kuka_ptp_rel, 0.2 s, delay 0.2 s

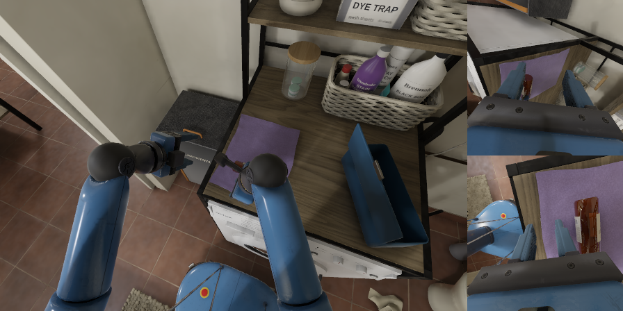R joints -34 3 105 12 -90 126, 448 71 976, 8 34 -94, 100 -1 8, 34. L joints 10 -21 137 15 -73 -102, 477 220 1074, 66 -14 -73, 74 0 67, 64. Torso joints 831. Base. Camera 255 -26 1555, 44 22 -87, 37 -93 -5

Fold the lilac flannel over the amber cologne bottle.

R: PTP_REL {A1 -0.15, A2 -0.17, A3 -1.72, A4 -0.09, A5 1.93, A6 -0.30}
L: PTP_REL {A1 0.09, A2 0.11, A3 -0.12, A4 0.08, A5 -0.04, A6 -0.07}
